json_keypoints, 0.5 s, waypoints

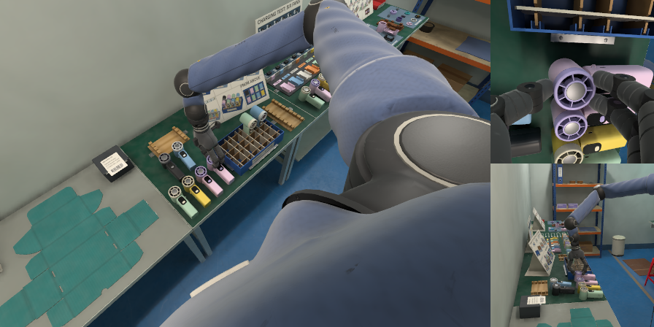R 649 -312 888, -13 -2 -99, -99 -9 13, 42, tips 0 -33 176, 15 32 178, -15 31 177. Base. Camera 113 -53 1719, 42 -36 -83, -64 -77 0
{"arm": {"points": [664.6, -310.6, 1006.8, 679.7, -309.7, 883.8, 618.7, -315.1, 891.8], "thumb": [0.0, -32.6, 175.7], "index": [15.2, 32.4, 177.6], "middle": [-15.2, 30.9, 177.3]}, "base": [0.0, 0.0, 0.000]}

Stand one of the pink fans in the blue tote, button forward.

{"arm": {"points": [604.8, -365.7, 1105.1, 671.2, -356.4, 1002.9, 627.7, -358.5, 985.3], "thumb": [0.0, -10.2, 167.9], "index": [15.2, 13.9, 172.7], "middle": [-15.2, 14.5, 172.5]}}
